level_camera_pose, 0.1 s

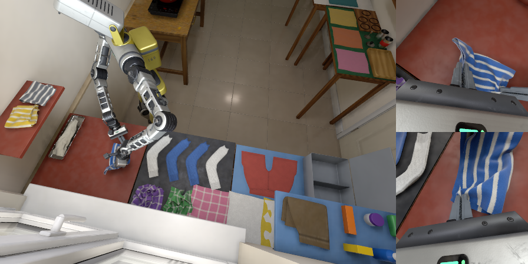R -456 1180 476, 33 73 -59, -90 6 -44, 3. L -461 1106 319, -54 81 -21, -22 10 97, 4. Base. Camera 1980, 2 90 44, 100 -2 0
R386795369533573441410506456003 L385776330446581479478510597004 B500500500

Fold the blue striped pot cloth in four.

R386795369533573441410506456004 L384775332444578472483522596005
